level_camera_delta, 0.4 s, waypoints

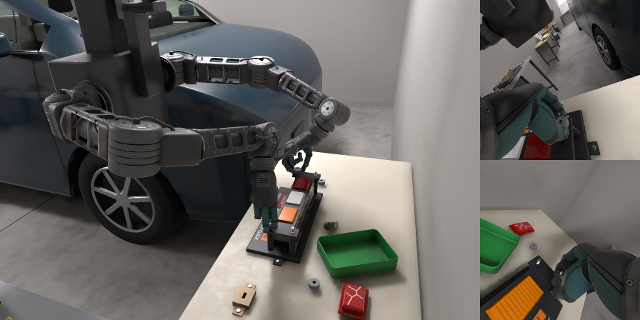R 46 558 732, 1 100 -1, -9 0 -100, 17, tips 13 29 124, 25 61 125, 6 63 125, -10 42 56. L 156 554 1012, -1 100 0, 100 1 -3, 18, tips 15 -27 124, 24 -60 126, 6 -61 125, -11 -43 55. Base. Camera 1517, -3 45 89, 100 6 0

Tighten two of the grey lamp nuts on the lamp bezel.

R501501500500512500485t506508498i498496499m500496498r500500500 L502499500500500500485t495490497i498509497m500508497r500500500 B500500500
